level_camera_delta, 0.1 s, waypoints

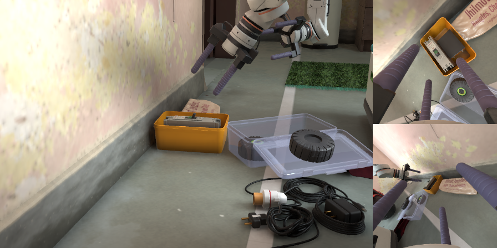R 285 192 1546, -82 7 -56, -57 -18 80, 116. L 64 252 1145, -56 82 11, 58 28 77, 90. Camera 444, 0 31 95, 100 1 0

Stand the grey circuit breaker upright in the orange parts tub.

R500500500500500500500 L515482496500499499526
